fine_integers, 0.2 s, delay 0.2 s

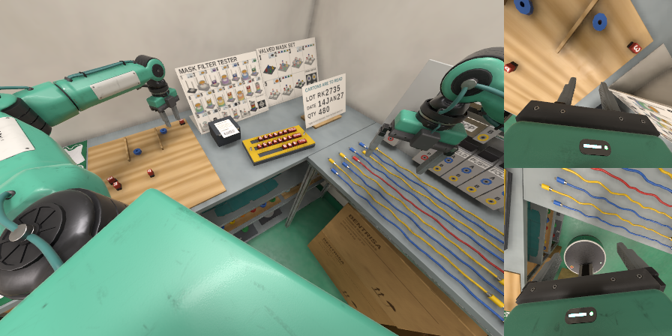R 560 -141 232, 0 0 -100, 0 -100 0, 110. L 493 648 120, -1 -1 -100, 100 7 -1, 46. Base. Head 29 51. Camera 121 39 561, 55 31 -78, 49 -87 0
56002,-14133,23194,31403,8,-32,11000,49268,64843,11977,21368,23021,-287,4627,0,0,0,5147,8884

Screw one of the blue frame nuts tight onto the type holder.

55997,-14155,23193,31410,7,-18,11000,48763,74787,8332,15321,27468,-172,4627,0,2,4,5144,8883
